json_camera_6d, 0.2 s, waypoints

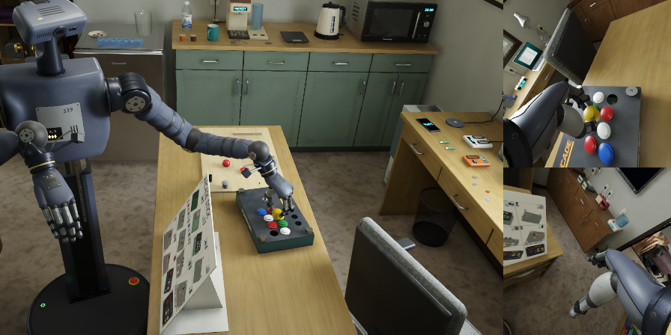R -452 133 1151, -7 83 55, 63 46 -62, 96, tips 15 -12 123, 21 106 124, 4 106 125, -13 107 122, -28 104 102. L 89 150 1631, -7 83 56, -84 -35 42, 28, tips 15 -24 124, 24 -67 126, 6 -66 125, -10 -43 56, -22 -42 51. Base. Camera 1130, 7 -83 -55
{"right": {"position": [-0.452, 0.133, 1.151], "rotation": [0.773, -0.307, 0.556, 0.631, 0.462, -0.623], "gripper": 0.096, "thumb": [0.015, -0.012, 0.123], "index": [0.021, 0.106, 0.124], "middle": [0.004, 0.106, 0.125], "ring": [-0.013, 0.107, 0.122], "little": [-0.028, 0.104, 0.102]}, "left": {"position": [0.089, 0.150, 1.631], "rotation": [-0.545, 0.440, -0.714, -0.836, -0.353, 0.420], "gripper": 0.028, "thumb": [0.015, -0.024, 0.124], "index": [0.024, -0.067, 0.126], "middle": [0.006, -0.066, 0.125], "ring": [-0.010, -0.043, 0.056], "little": [-0.022, -0.042, 0.051]}, "base": [0.000, 0.000, 0.000]}

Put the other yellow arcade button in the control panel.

{"right": {"position": [-0.452, 0.133, 1.151], "rotation": [0.773, -0.307, 0.556, 0.632, 0.463, -0.622], "gripper": 0.096, "thumb": [0.015, -0.012, 0.123], "index": [0.021, 0.106, 0.124], "middle": [0.004, 0.106, 0.125], "ring": [-0.013, 0.107, 0.122], "little": [-0.028, 0.104, 0.102]}, "left": {"position": [0.086, 0.172, 1.606], "rotation": [-0.649, 0.386, -0.656, -0.758, -0.402, 0.514], "gripper": 0.013, "thumb": [0.016, -0.039, 0.121], "index": [0.023, -0.059, 0.123], "middle": [0.006, -0.060, 0.123], "ring": [-0.011, -0.043, 0.056], "little": [-0.021, -0.042, 0.051]}, "base": [0.000, 0.000, 0.000]}
